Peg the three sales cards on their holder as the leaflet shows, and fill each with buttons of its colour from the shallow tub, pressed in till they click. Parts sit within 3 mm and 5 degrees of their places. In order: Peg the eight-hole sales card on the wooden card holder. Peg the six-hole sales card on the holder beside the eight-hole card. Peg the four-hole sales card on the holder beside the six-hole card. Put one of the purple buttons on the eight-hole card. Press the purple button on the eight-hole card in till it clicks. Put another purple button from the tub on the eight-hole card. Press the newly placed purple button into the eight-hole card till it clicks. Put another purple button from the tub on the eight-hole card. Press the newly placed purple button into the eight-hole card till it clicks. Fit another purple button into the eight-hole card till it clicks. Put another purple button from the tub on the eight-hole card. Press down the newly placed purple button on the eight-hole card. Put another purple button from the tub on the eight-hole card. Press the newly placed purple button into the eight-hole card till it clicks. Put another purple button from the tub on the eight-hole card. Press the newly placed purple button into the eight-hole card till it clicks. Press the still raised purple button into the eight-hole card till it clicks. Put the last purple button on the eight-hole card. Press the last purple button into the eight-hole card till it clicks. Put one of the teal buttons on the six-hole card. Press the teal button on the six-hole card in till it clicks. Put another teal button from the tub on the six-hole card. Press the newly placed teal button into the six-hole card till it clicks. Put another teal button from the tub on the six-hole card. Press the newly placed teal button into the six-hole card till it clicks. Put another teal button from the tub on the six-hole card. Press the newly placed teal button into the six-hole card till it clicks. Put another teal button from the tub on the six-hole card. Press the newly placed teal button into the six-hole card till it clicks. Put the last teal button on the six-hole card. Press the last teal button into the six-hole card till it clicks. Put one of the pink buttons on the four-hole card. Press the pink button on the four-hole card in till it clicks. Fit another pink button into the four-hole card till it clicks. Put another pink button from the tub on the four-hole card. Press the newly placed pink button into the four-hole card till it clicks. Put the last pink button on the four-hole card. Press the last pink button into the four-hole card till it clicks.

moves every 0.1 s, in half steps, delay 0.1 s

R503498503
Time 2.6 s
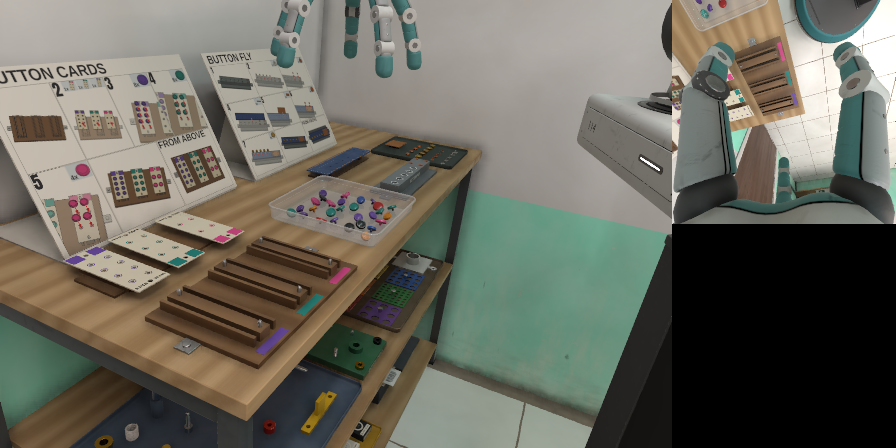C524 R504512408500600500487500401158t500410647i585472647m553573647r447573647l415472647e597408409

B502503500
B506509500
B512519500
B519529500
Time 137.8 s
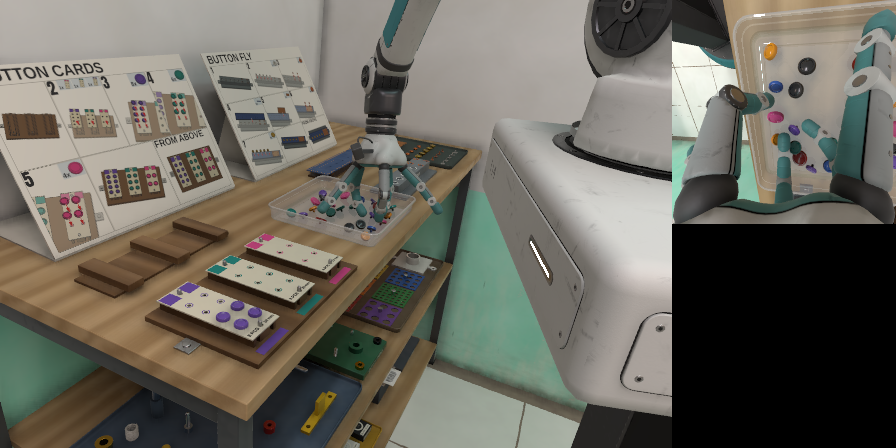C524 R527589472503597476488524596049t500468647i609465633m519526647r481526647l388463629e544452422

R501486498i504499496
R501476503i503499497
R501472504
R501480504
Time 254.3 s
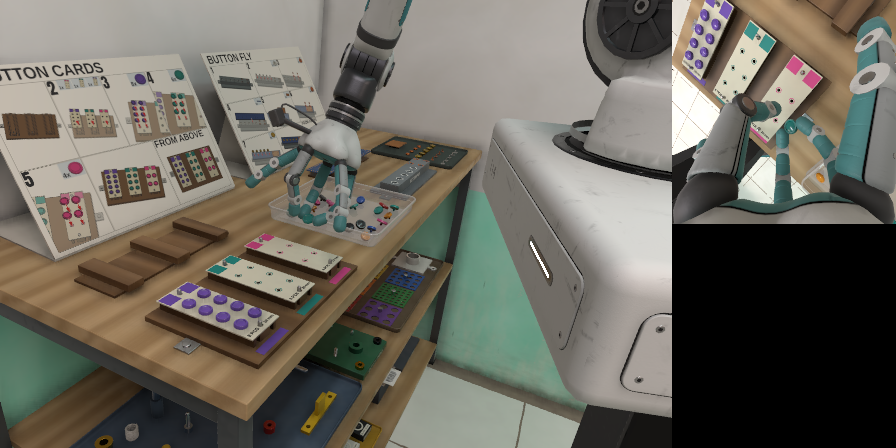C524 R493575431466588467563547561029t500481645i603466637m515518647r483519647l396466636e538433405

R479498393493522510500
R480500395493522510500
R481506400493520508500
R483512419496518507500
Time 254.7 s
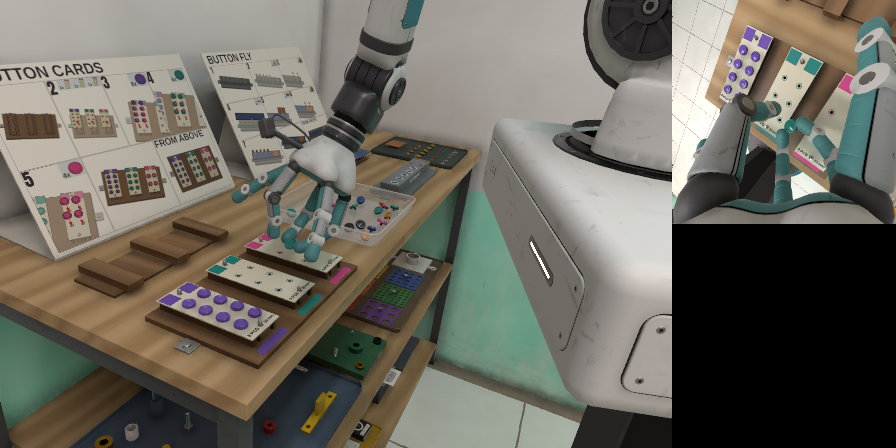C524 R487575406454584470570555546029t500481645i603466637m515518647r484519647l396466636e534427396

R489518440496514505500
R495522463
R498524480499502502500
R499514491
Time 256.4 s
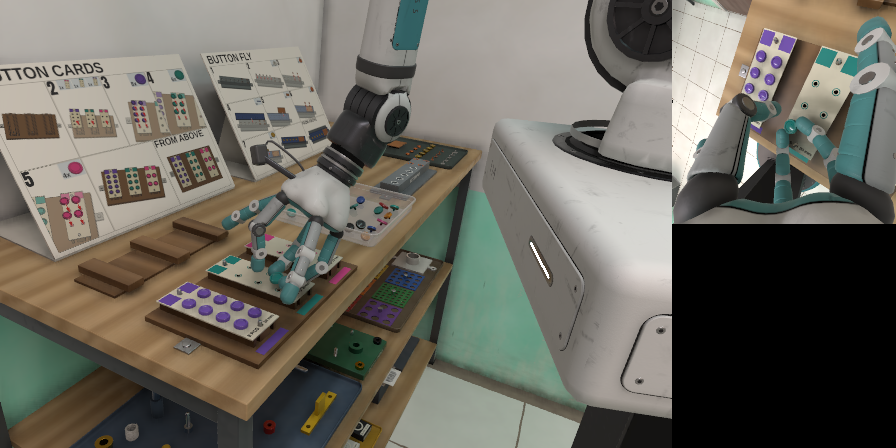C524 R485581396451582472571557541029t500481645i603466637m515518647r484519647l396466636e529430396

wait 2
R503508497
R503514497
R503514497
R503510499
hold
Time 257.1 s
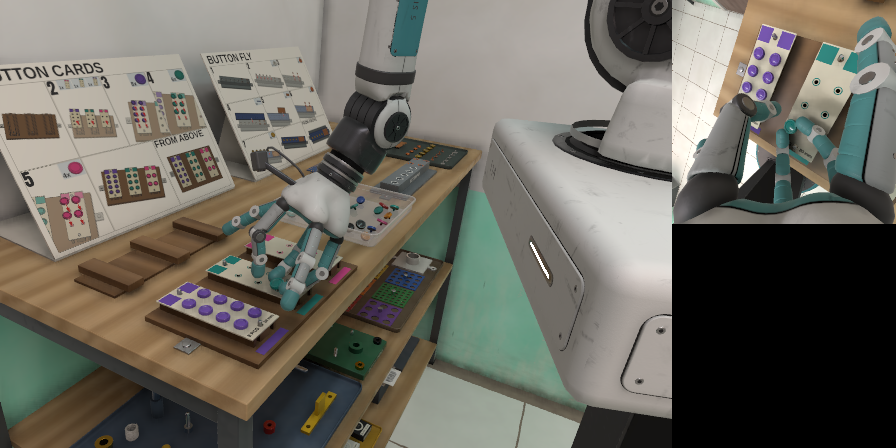C524 R486583396451582472571557541029t500481645i603466637m515518647r484519647l396466636e528432398

hold
Rt500498500i502499498m498500499l498499499
Rt500495501i506498495m500502500r502502500l494498495
Rt500493501i508497493m501504500r501503500l492497493
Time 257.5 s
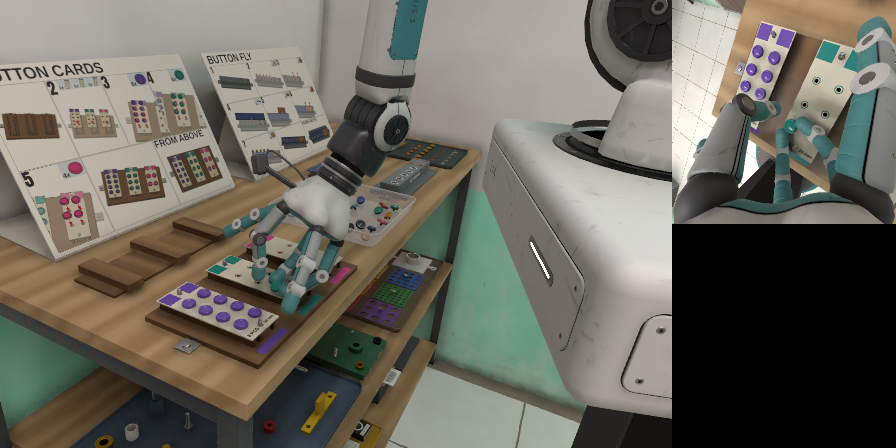C524 R486584396451582472571557541029t500481645i604466636m515518647r484518646l396466636e528432398

Rt500494501i507498495r501504500
Rm500504500
Ri502499498m500504500r501504500
R501498498t500496500m502507500r498507501
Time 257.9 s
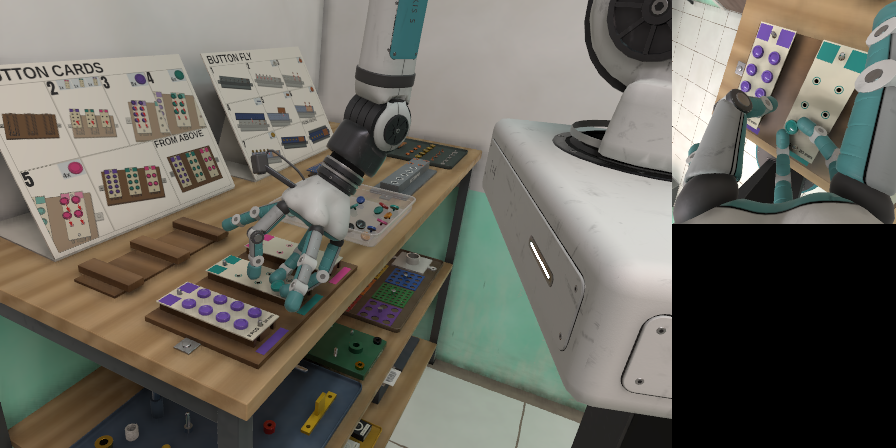C524 R486584396451582472571557541036t500474647i612464630m516520646r484520646l388464630e528432398

R497496497t500498500m501506501r499506501
R495492496t500495500m503509501r497509501
R495492496t500494500i502500498m505510501r495511501
R497494497t500493500m506508500r494509500
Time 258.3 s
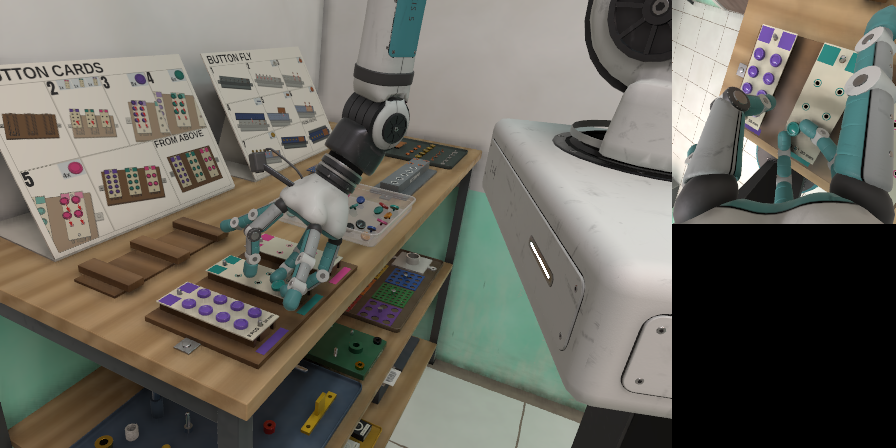C524 R485583396451582472571557541044t500471647i609464633m517525646r483525646l388463629e528431397

Ri502500498m504505500r495505500
Ri502499498m503503500
Rr497502501
R501498498m502501501
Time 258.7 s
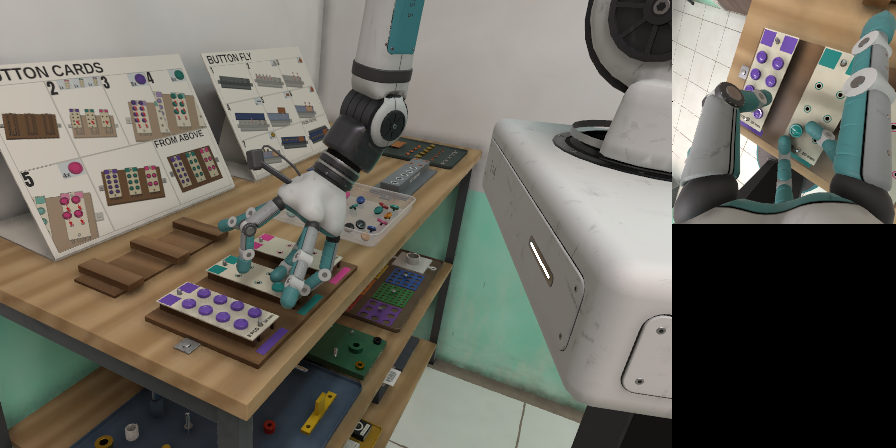C524 R484582395451582472571557541058t500464647i607465635m521531646r479531646l388463629e528431397

R501490498r498501501
R499482497r498501501
R499482497m499499500r500499500
R501488496m499498500r501498500
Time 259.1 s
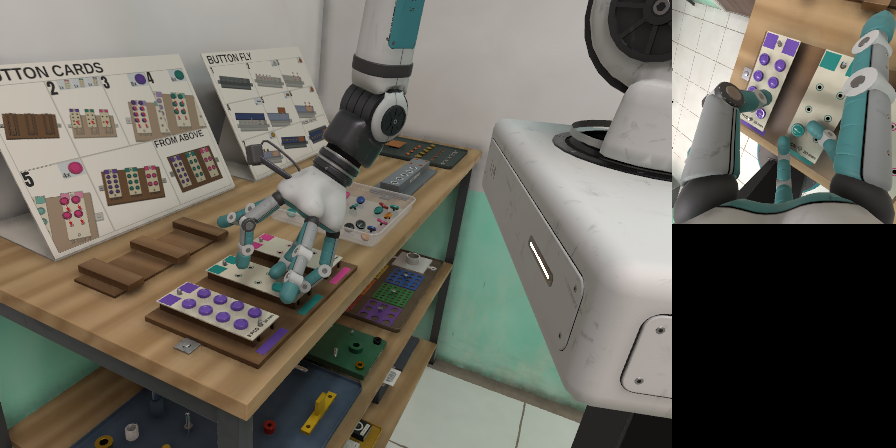C524 R484580395451582472571557541061t500464647i607465635m523532647r477532647l388463629e528429395

R510496482501500496500r502498500
R516500467505500491500m499498500
R513502473m499499500
R505504489
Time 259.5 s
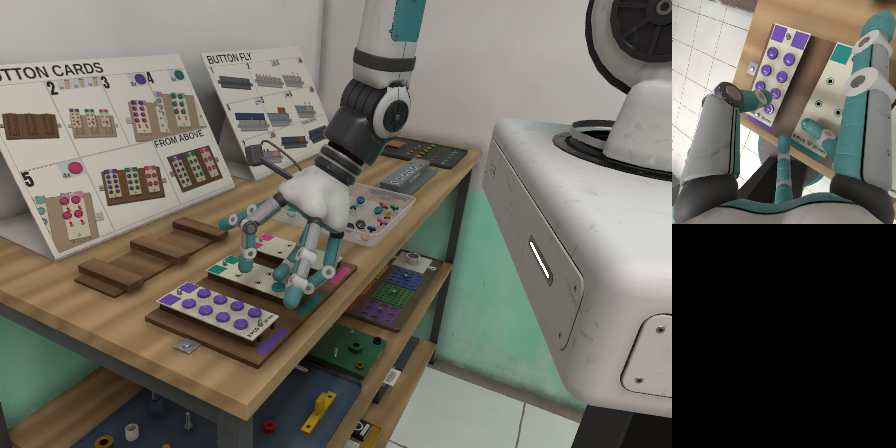C524 R486579391454585473573553542058t500464647i607465635m522530647r478530647l388463629e528427392

R501506498
R500506500
R503508499
R503508499
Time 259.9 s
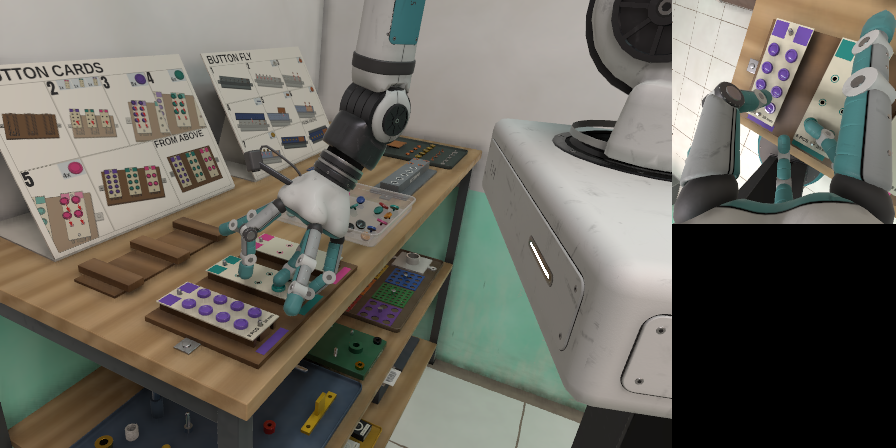C524 R486581390454585473573553542057t500464647i607465635m521529647r478530647l388463629e527428392

hold
hold
Rm501504501
R501502498
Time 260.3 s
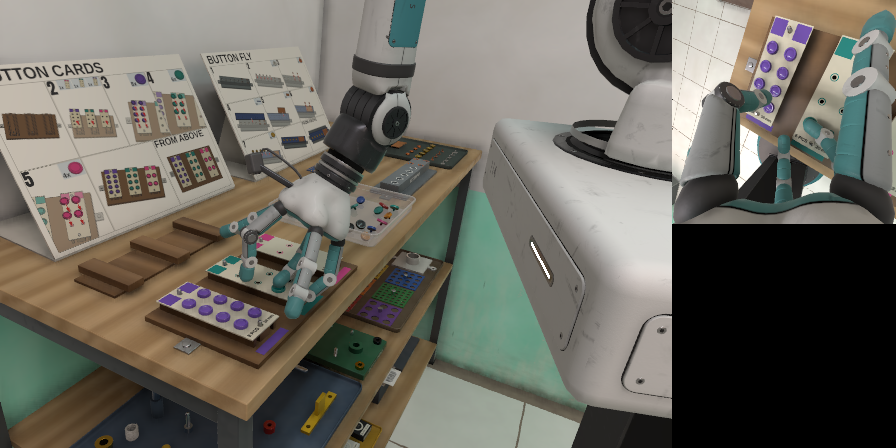C524 R486581390454585474573553542056t500464647i607465635m521527646r478530647l388463629e527428393

R502500501m501505502
R505486512500502500500
R508470530501506498500t500502500i506498494m500503502r501498500
R513468559501516496500t500503499i506498495m499498499r502498499
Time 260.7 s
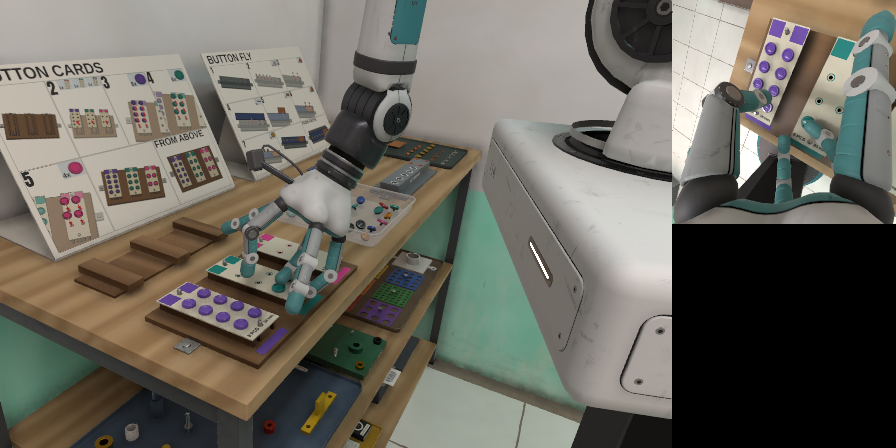C524 R487579393454585475574552541058t500464647i607465634m522531647r478530647l388463629e530426392

R518478583501528496500t500509497i504499497m495492497r505493497l503501503
R520488596502532494500t500502500i505499496m498497499r501498500l499500500
R522494599502532494500t500506498i500500499m496494498r504495498l503501503
R522498599502532492500t500496501i502499498m501502501r498502501l498500499
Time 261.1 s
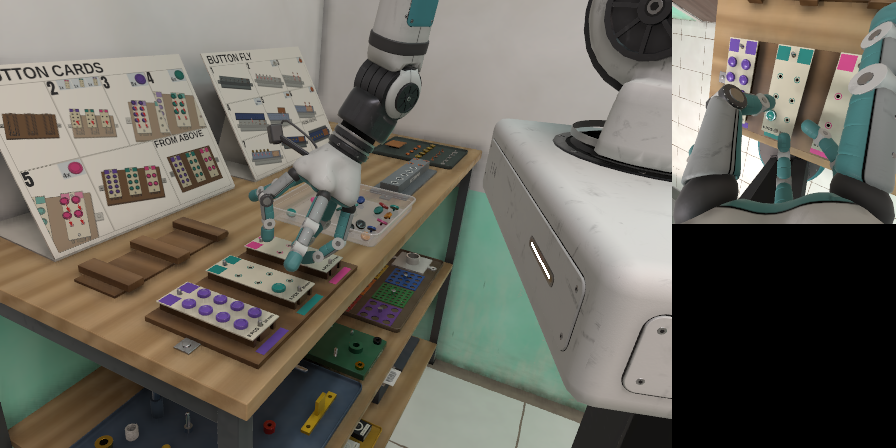C524 R490576410453587484582550527047t500469645i611464631m519526646r481526646l388464630e535424393

R522500599502532492500t500497501l499500499
R520498598502532494500
R522500599502532494500
R522498597502532492500l497499497
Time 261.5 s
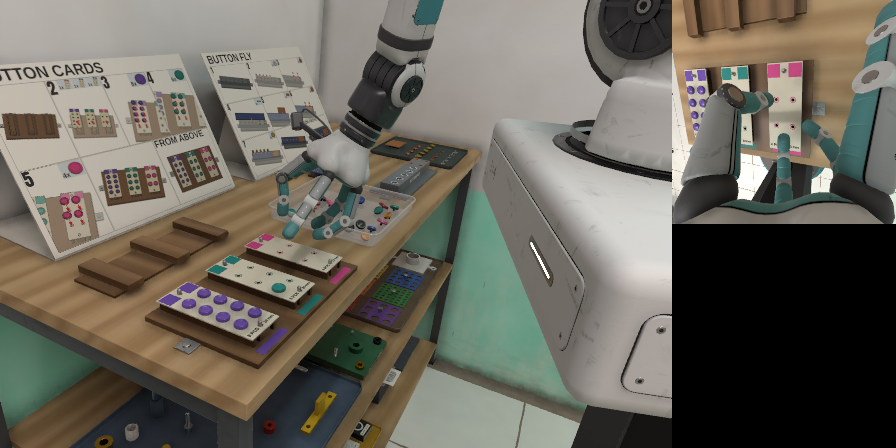C524 R494576432455589496589546507051t500466646i613463629m519527646r480527646l389464631e540426398

R522498597502532492500m501500500
R520498598500530494500
R522500599500530494500
R522500597500532494500l498499498
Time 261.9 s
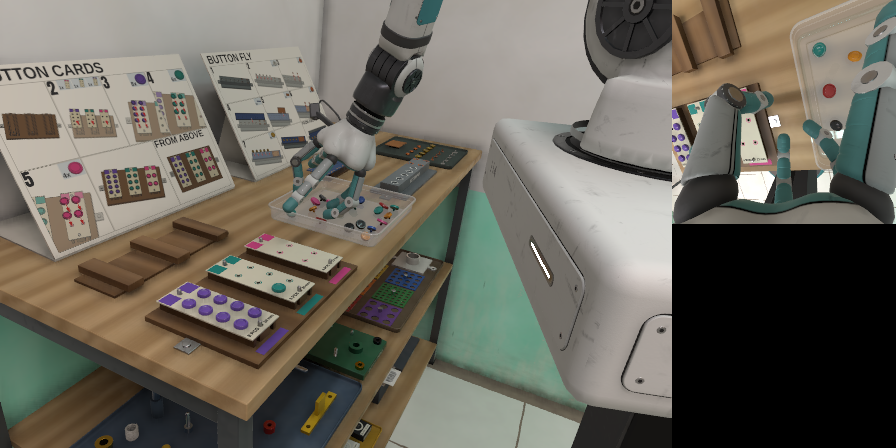C524 R499576454459591505590541486052t500466646i613463629m520527646r480527646l388464630e542429403

R521500594500532494500
R521502593500530494500
R521506588500530494500l500500499
R518514577500526494500
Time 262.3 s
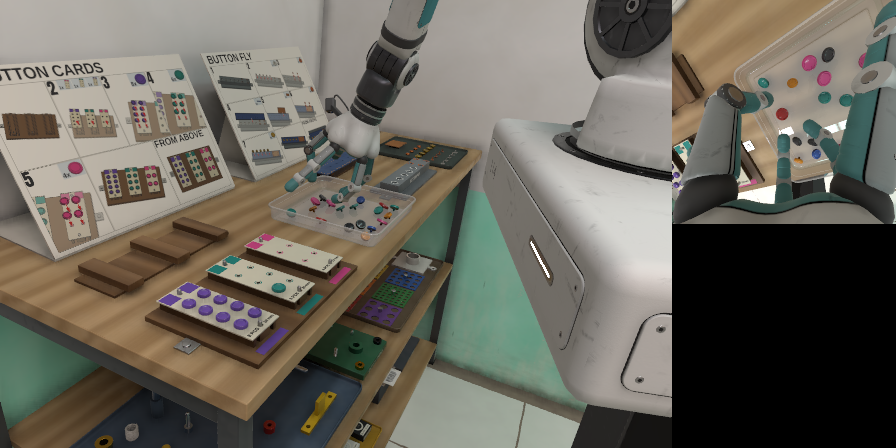C524 R504577477467593514586536463052t500466646i613463629m520527646r480527646l387463629e544437411

R514520561499520496500
R509524538501512498500l497499497
R505522516l496499496
R503514503l496499496
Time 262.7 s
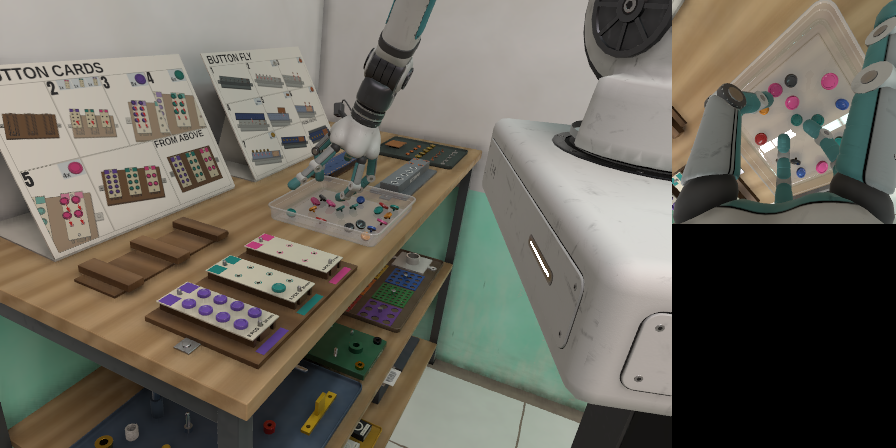C524 R506582486470594516582534455052t500466646i613463629m520527646r480527646l390464632e544442415

Rl497499497
R501498498500500500500l498499498
hold
Rl496499496
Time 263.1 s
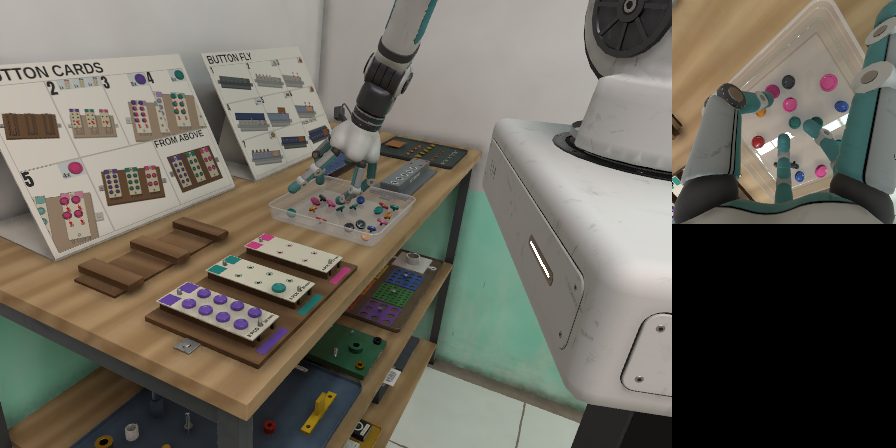C524 R506583487470594516583534455052t500466646i613463629m520527646r480527646l389464631e544444416

Rl497499497
hold
Rl497499497
R501498496
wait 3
R496510501
R489524503
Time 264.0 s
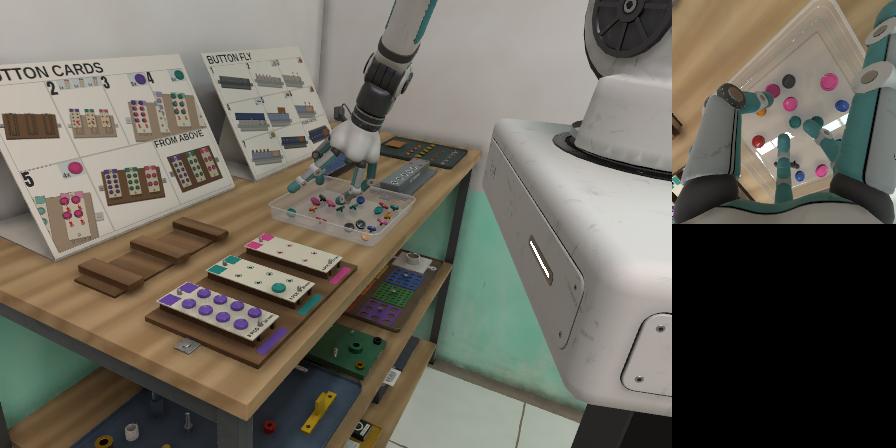C524 R506583486470594516583534455052t500466646i613463629m520527646r480527646l388464630e544444416

R491524501
R498514499t500501500m499499500r501500500l499500499
R503506497m499500500r500501500
R506504495t500503500i498501501m498498500r501499500l501500500
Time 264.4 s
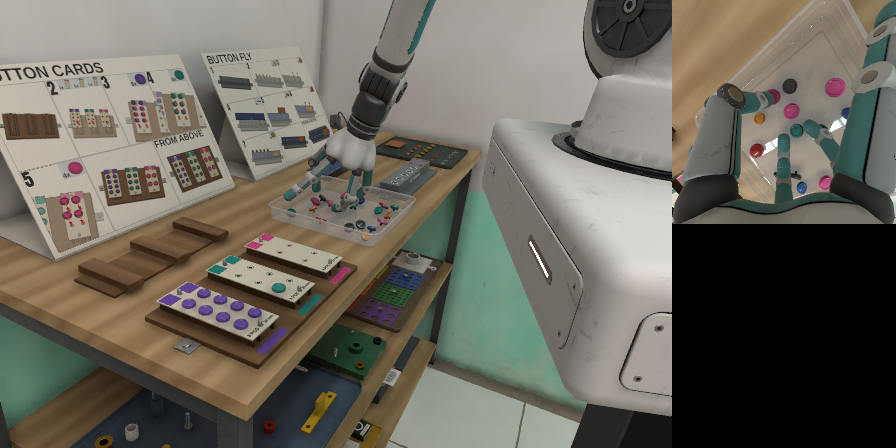C524 R505588487470594516583534455052t500466646i613463629m520527646r480527646l388464630e542447418

R506502495t500501500i500501500m499500500r500500501l498499498
R506502495t500504500i501500499m498497500r502497500
R506502495t500506500m497495500r504494500
R506502495t500509500m495493501r506492500
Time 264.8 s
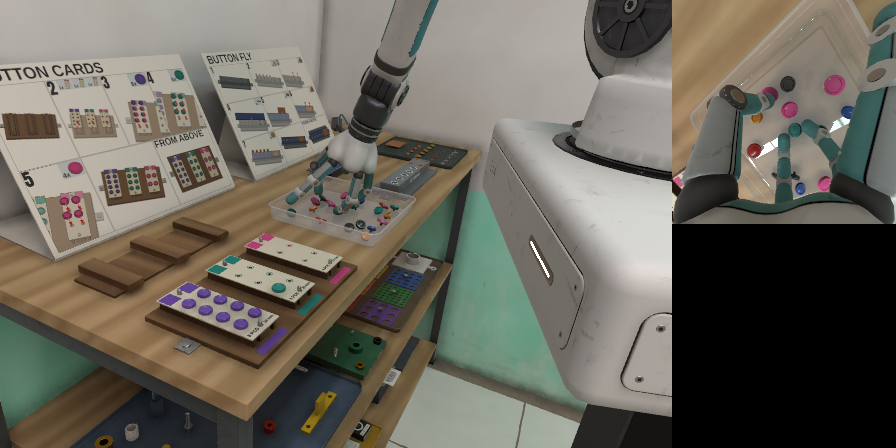C524 R506589486470594516583534455048t500469646i612464630m518525646r481527647l390464632e542448419

Rm494493500r507491500
Rt500501499i498501502m499500499r501499499l501500500
Ri495502505m500502499l502501502
Ri494502505l503501503
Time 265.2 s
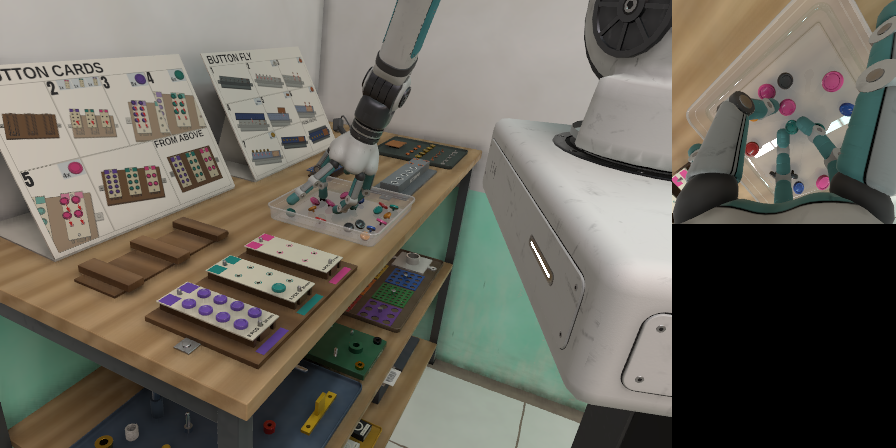C524 R506589486470594516583534455033t500476646i613464629m516519646r484520647l389464631e543448419

Rt500501500i495501504m498500500r502500500
Rt500502500r502499500l501500501
Ri496501503
hold
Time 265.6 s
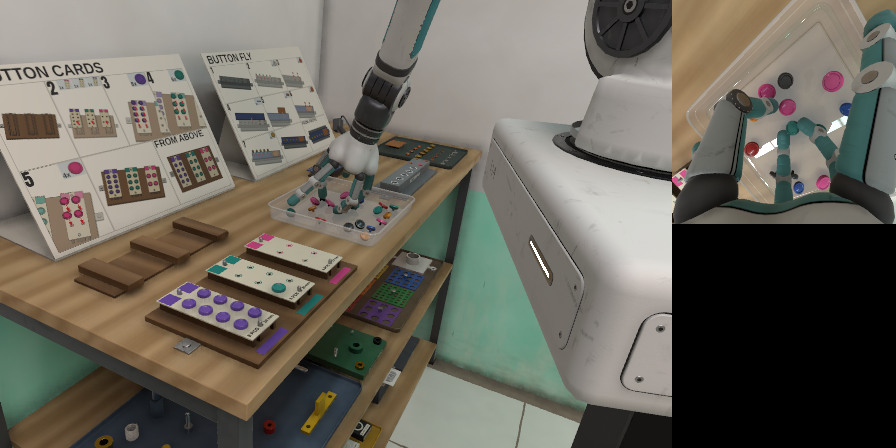C524 R506589486470594516583534455035t500476646i607465634m516520646r484521646l391465633e543448419

hold
hold
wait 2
R501496498
hold
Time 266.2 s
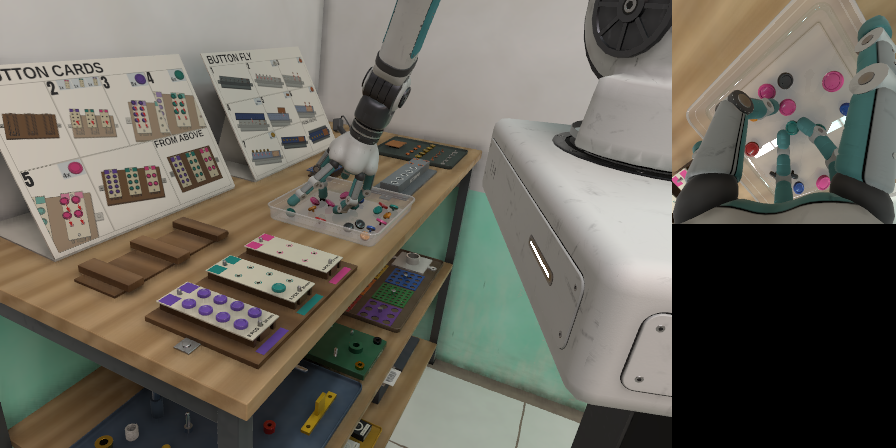C524 R506589486470594516583534455034t500477645i604466636m516519646r484521646l392465633e543448419

R501492498
R501486498
R501476498
R501470496
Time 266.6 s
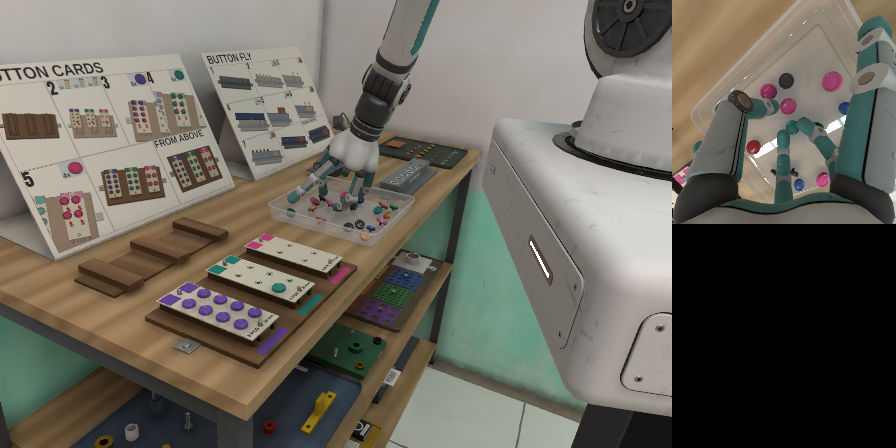C524 R506587486470594517583534455034t500477645i604466636m516520646r484521646l392465633e543447418

R501478496
hold
hold
hold
hold
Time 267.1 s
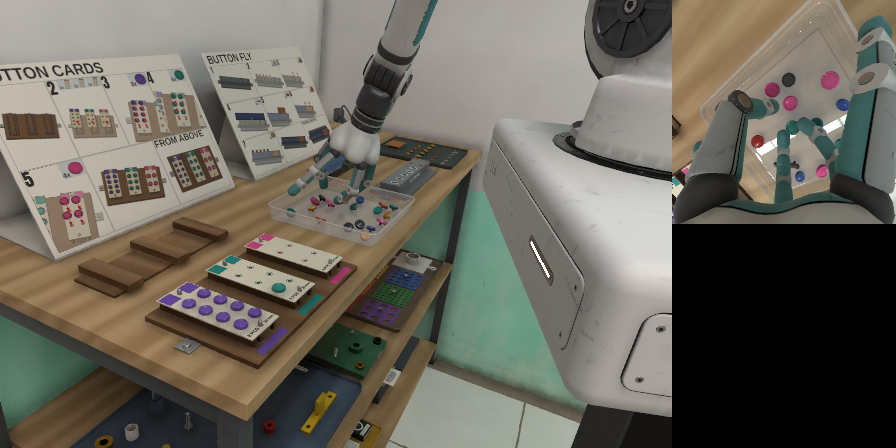C524 R506584486470594516583534455034t500477645i604466636m516520646r484521646l392465633e543444417

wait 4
R499478489500498500500
R496460478502494501500
R492456460503482503500
R488468444503470505500
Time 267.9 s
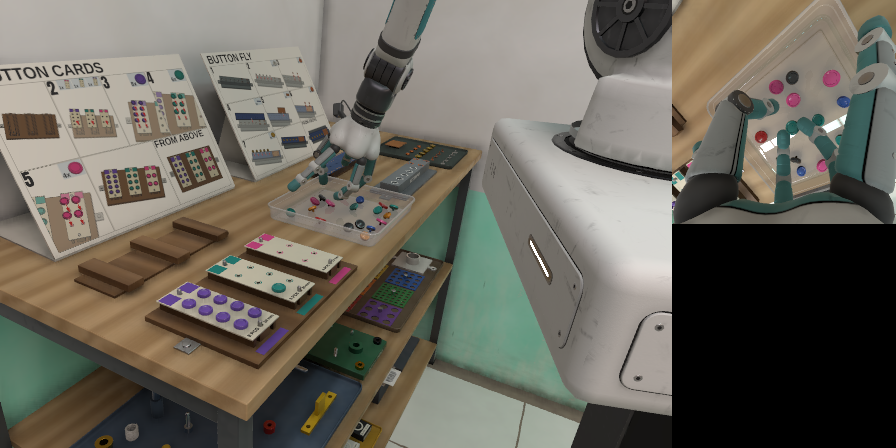C524 R506580484470594516583535457034t500477645i604466636m516520646r484521646l392465633e544441414

R487478435500466506500
R487486429500464506500
R485492426502464507500
R486496424500464506500
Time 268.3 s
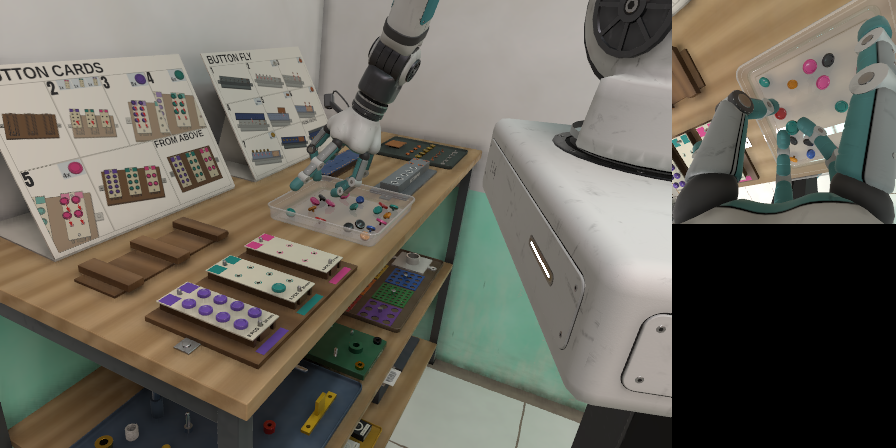C524 R503575471463592510590538478034t500477645i604466636m516520646r484521646l392465634e545434409

R486498424500464506500
R486498424500466508500
R487498427500466508500
R487498427498464508500
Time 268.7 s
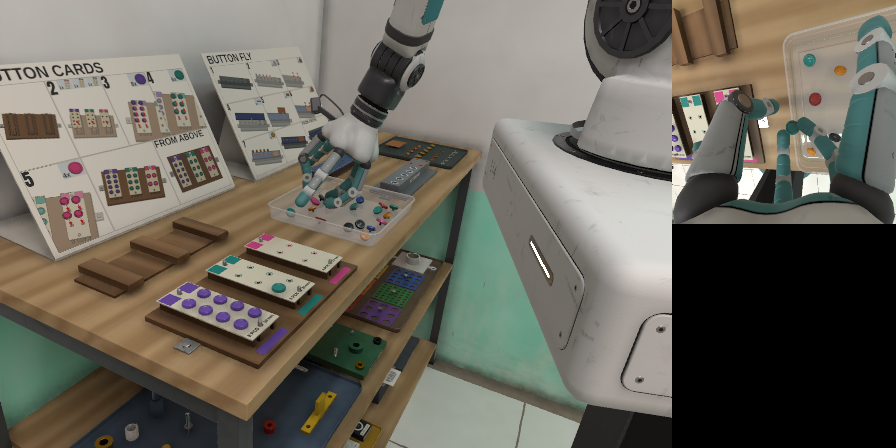C524 R499575455457590500590543502034t500477645i604466636m516520646r484521646l392465633e544431405

R487498429498464506500
R487498429498464506500
R487498429496464507500
R488498429496466507500
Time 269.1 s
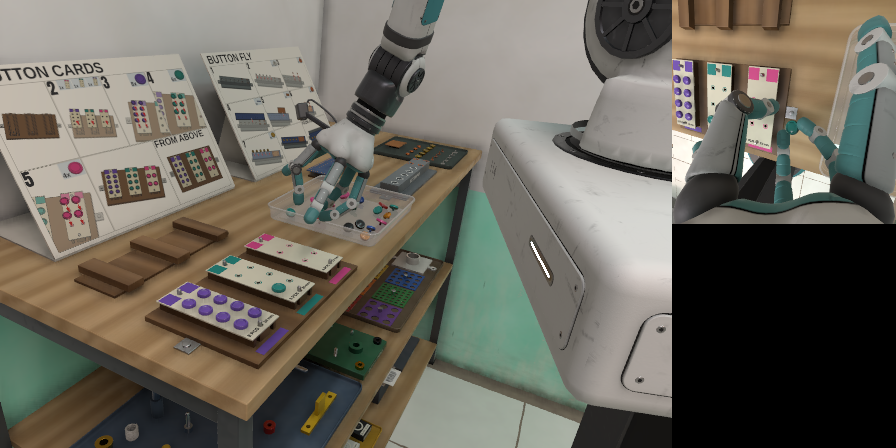C524 R496574439455588487585547525034t500477645i604466636m516520646r484521646l392465633e542429403

R488498429496466505500
R487498429496464505500
R487500427496464505500
R487500427496466507500
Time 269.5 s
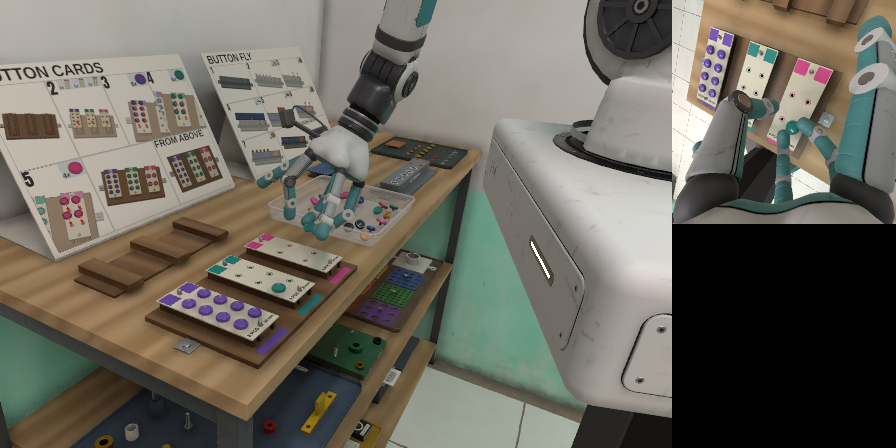C524 R493574424456586473574551544034t500477645i604466636m516520646r484521646l392465634e540429401

R486502431496466507500
R487508433494466505500
R491512443495470503500
R493516454497476503500
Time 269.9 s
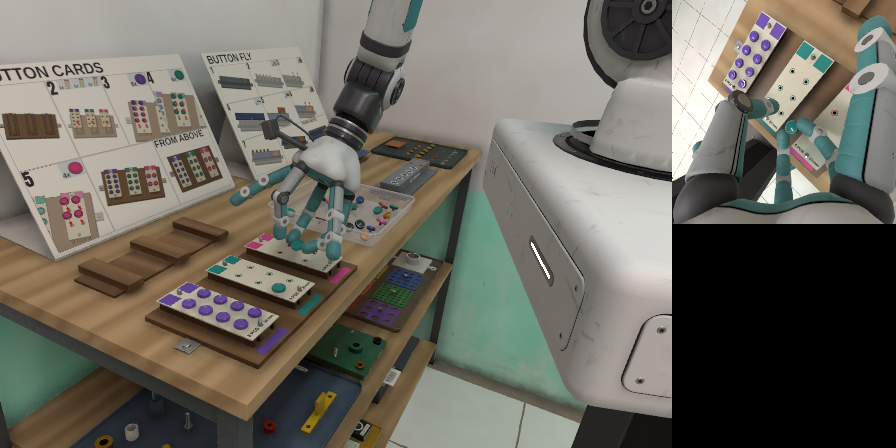C524 R491575409461583460558555560034t500477645i604466636m516520646r484521646l392465634e535429399

R495520469497486503500
R497522482
R499516491500500500500
hold
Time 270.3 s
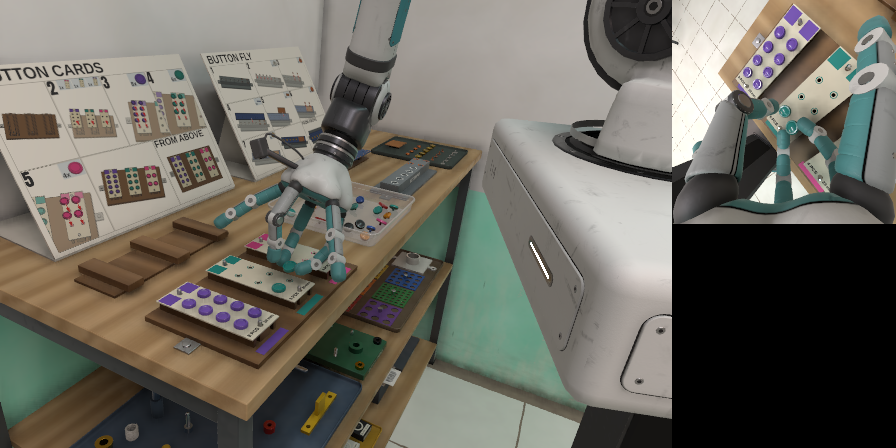C524 R489579401465582454550558565034t500477645i604466636m516520646r484521646l392465634e530433401

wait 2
R502498501
hold
R501498503
hold
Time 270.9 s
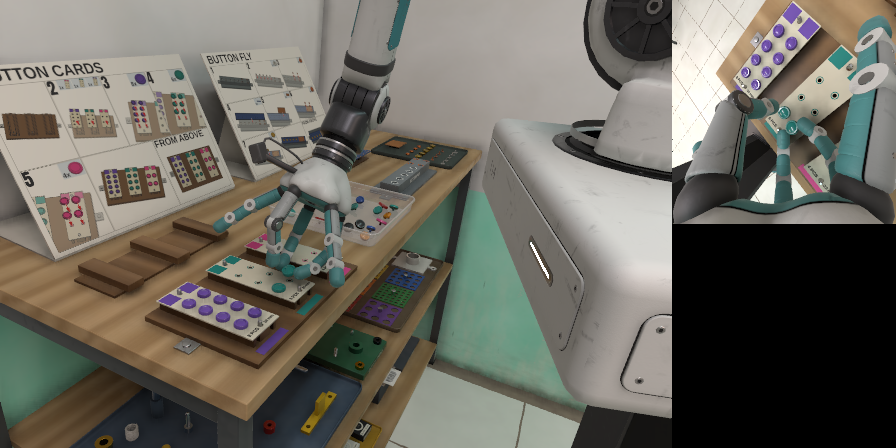C524 R489580401465582455550557565034t500477645i604466636m516520646r484521646l392465634e530433401

hold
R503498499
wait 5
R503508499
R503516499
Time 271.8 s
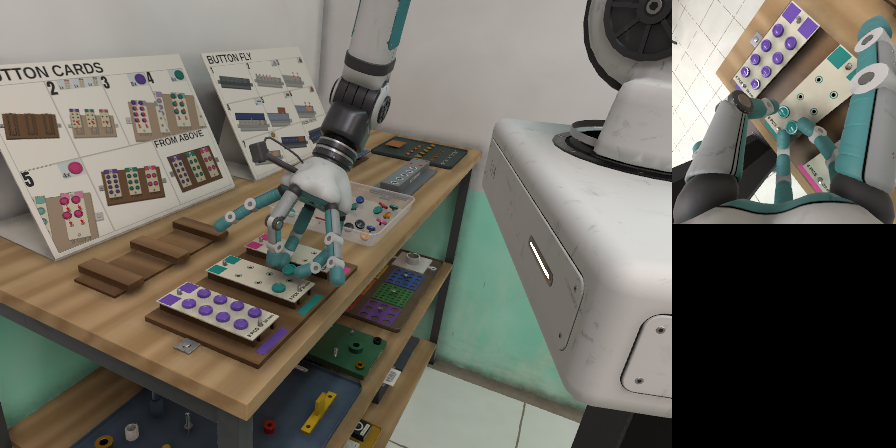C524 R489580402465582455550557565034t500477645i604466636m516520646r484521646l392465634e530433401

R501514498
R500508500
R502504501
R504500501
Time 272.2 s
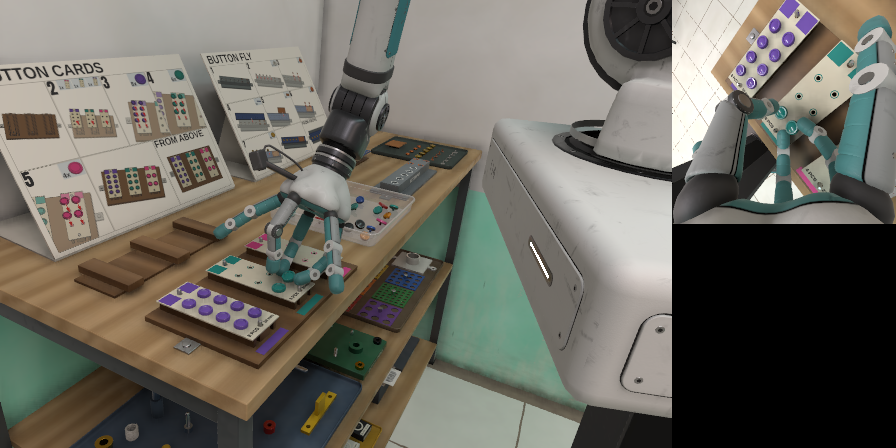C524 R489583402465582455550557565034t500477645i604466636m516520646r484521646l392465634e529435403

Rt500499501i502500499m499501500r501501500l499500499
Rt500496501i506498495m500502500r500502500l497499497
Rt500495501i508497493m501503500r499503500l496499496
Ri507498494m501503500l496499496
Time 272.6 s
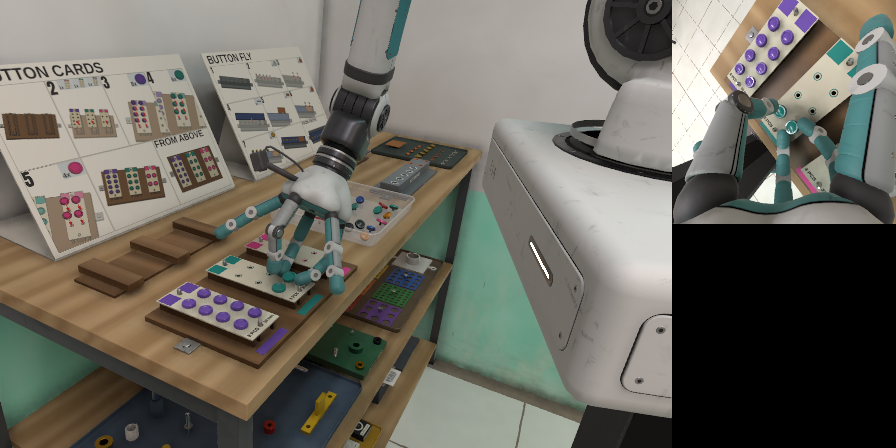C524 R490583402465582455550557565035t500476646i606466635m516520646r484520646l392465634e529436403

Rm501503500r500503501
Rt500498500m501504501r499504501l495499496
R501498498t500496500m503507501r497506501
R499496496t500498500m502505501r498505501
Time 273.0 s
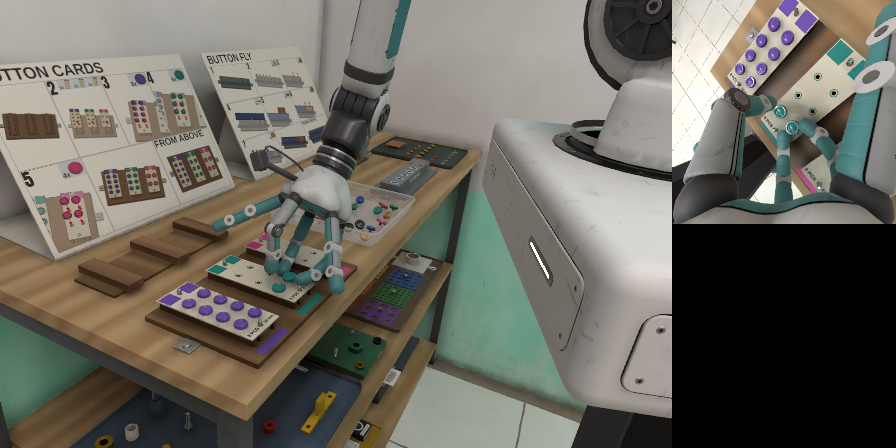C524 R489583402465582455550557565040t500472647i613463629m517522646r483522646l392465634e529435403

R497494495t500496500m504508501r496508501l496498496
R498494493t500494500m506510501r494510501
Rm506509500r494509500l498499498
R501498498m505508500r495508500l500500499
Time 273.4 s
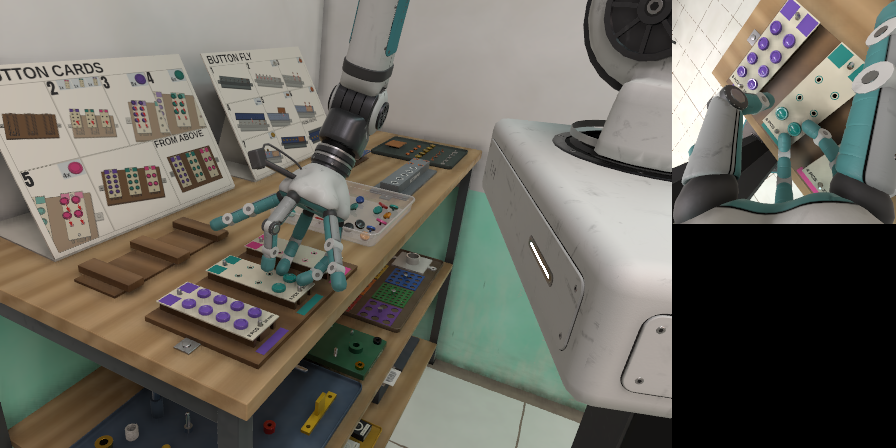C524 R489582401465582455550557565051t500467647i613464629m519528647r481528646l388463630e529435402

Rm504506500r496506501
hold
R502498501m503504501
R501490498l500500501
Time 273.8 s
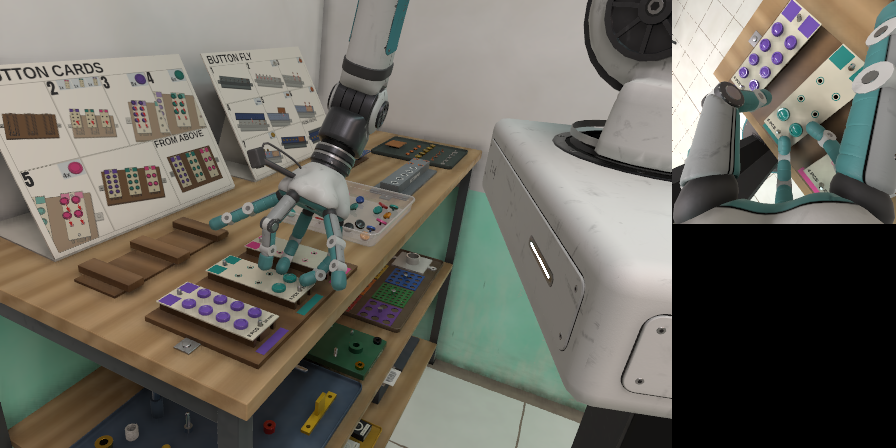C524 R489582401465582455550557565060t500463647i613464629m522532645r478531646l388464629e529434402

R499482496m502502502r498503502
R499482496m499498501r500499501l500500501
R503488497m497495500r502496500
R515496486505498497500r503495499
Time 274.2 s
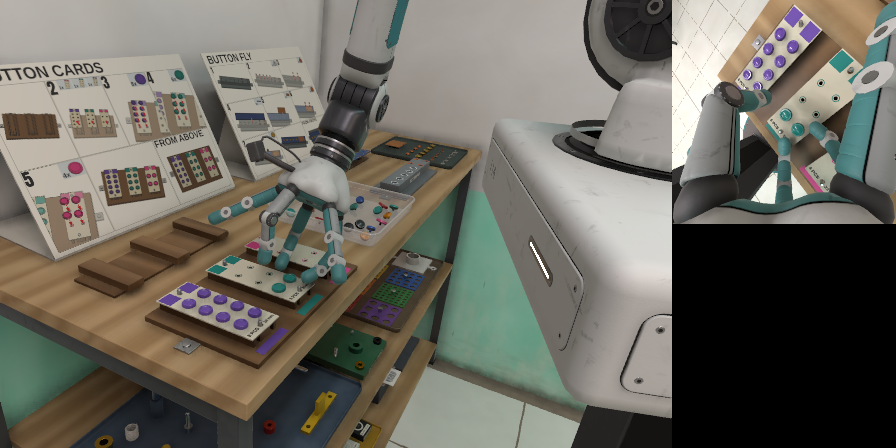C524 R489579400465582455550557565064t500463647i613464629m524534647r476534648l387463629e530432400

R527500475508500494500
R522502477506500495500l499500499
R509504490
R503506499
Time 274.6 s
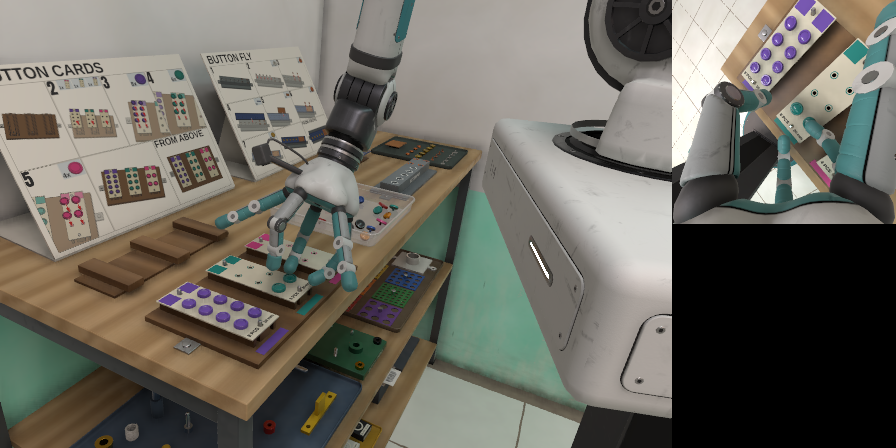C524 R492579397467584458551554567058t500463647i613464629m522530647r478530647l388464630e531430397

R500506500l498499498
R501508498
R503508499
R503506499l499500499
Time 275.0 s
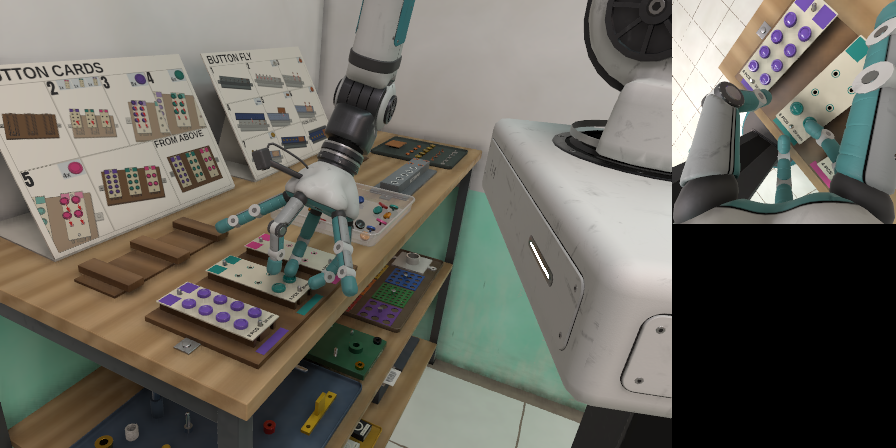C524 R492581397467585458551553567057t500463647i613464629m521529646r478530647l388463630e530431398

hold
hold
Rm501504502
R501498498
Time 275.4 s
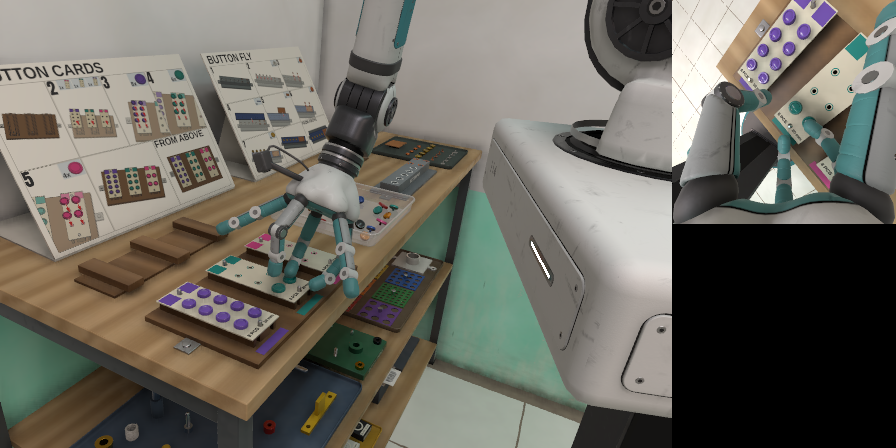C524 R492581397467585458551553567056t500463647i613464629m521527645r478530647l387463629e530431399

R505484512501502498500m501505502
R509472530501506498500t500502500m500502501r501498500
R516470562503514499500t500503499m498498499r502497499l501500501
R523478589503522497500t500511496i498501502m494491496r505492497l504501503
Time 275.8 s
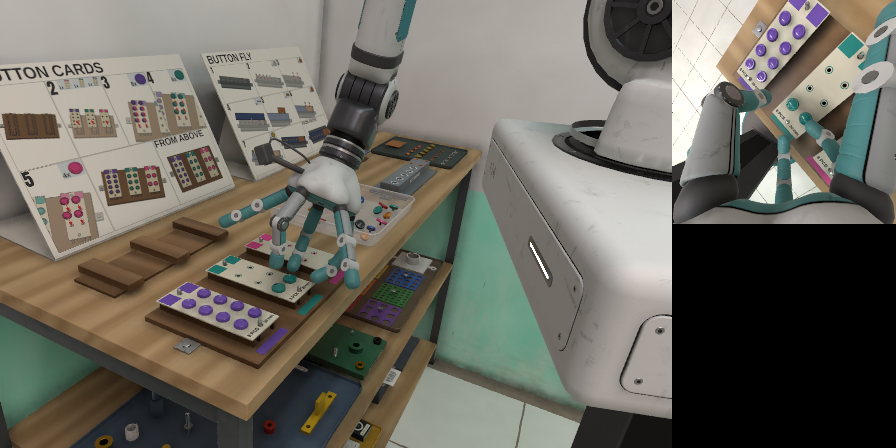C524 R493579400467585459553552567058t500463647i613464629m522531647r479530647l387463629e532429398

R525488600504526495500t500502499i500499500m499498499r501499499l501500500
R525494602506528494500t500507498i498500502m496494498r504495498l502501502
R525498602506526494500t500495503i501499499m502502502r498503502l497499498
R525500602506526494500t500496502
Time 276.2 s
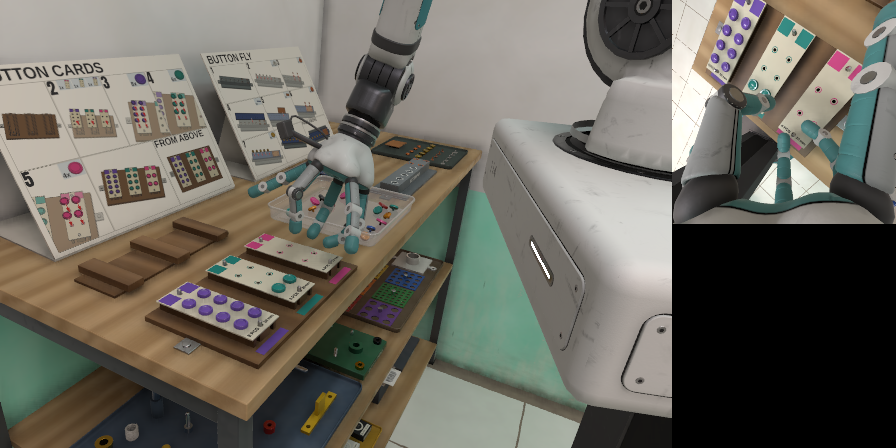C524 R498576421463587468566549557046t500470645i612463630m518526645r482525645l389464631e539429401

R525500602504526493500t500495502i501500499
R523498599504526493500
R523500599504526495500
R525500602506526495500
